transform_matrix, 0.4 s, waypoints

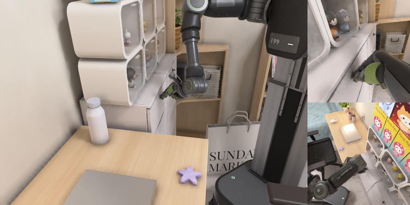R 410 -322 796, 52 -52 -67, -71 -71 0, 0, tips 15 45 113, 20 59 112, 6 49 68, -12 46 61, -26 44 57. Camera 916 455 1268, -44 -76 -48, -85 52 -4
matrix: 0.476 -0.706 0.524 0.410 -0.473 -0.708 -0.524 -0.322 0.741 0.002 -0.672 0.796; gripper: 0.000; thumb: 0.015 0.045 0.113; index: 0.020 0.059 0.112; middle: 0.006 0.049 0.068; ring: -0.012 0.046 0.061; little: -0.026 0.044 0.057

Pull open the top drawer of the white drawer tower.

matrix: 0.485 -0.699 0.526 0.404 -0.474 -0.715 -0.514 -0.316 0.735 0.000 -0.678 0.796; thumb: 0.021 0.074 0.098; index: 0.024 0.035 0.101; middle: 0.006 0.049 0.063; ring: -0.012 0.046 0.058; little: -0.025 0.044 0.052
